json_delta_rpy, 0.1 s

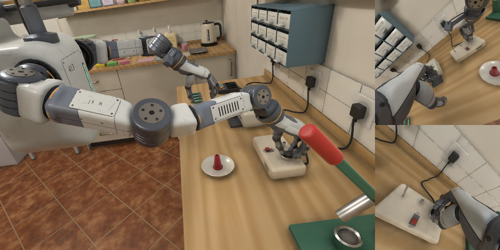R 664 -120 64, 2 1 -100, 100 0 2, 14, tips 15 32 124, 21 59 125, 4 63 125, -12 57 122, -27 58 109. L 447 92 173, 6 0 -100, -100 -1 -6, 55, tips 15 -12 124, 21 -82 125, 4 -82 125, -13 -83 122, -27 -84 109. Camera 389 -642 493, -1 87 -50, 99 -6 -12

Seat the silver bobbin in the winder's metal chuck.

{"right": {"position": {"x": 0.2, "y": 0.1, "z": 1.3}, "grip": 0.00, "thumb": {"thumb_x": 0.5, "thumb_y": -3.4, "thumb_z": 0.5}, "middle": {"middle_x": -0.3, "middle_y": 2.4, "middle_z": 0.3}}}
